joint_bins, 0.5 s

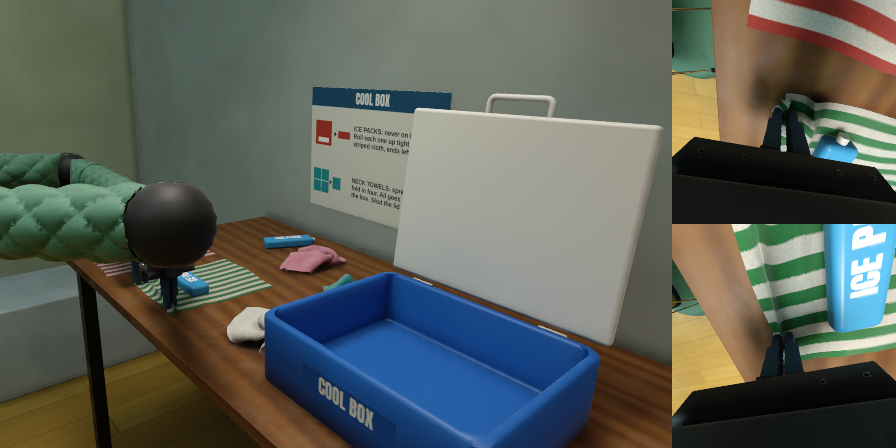R joints 112 71 -123 136 -94 76 -17, 524 -324 14, 0 1 -100, 99 -16 0, 5. L joints 84 16 -91 116 83 -90 1, 552 -147 14, 0 0 -100, 99 -16 0, 8. Torso joints 533. Camera -76 -1317 525, 74 61 -27, 64 -77 3

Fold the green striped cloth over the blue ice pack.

131 125 133 121 150 137 120 0 129 128 134 121 145 123 121 13 128
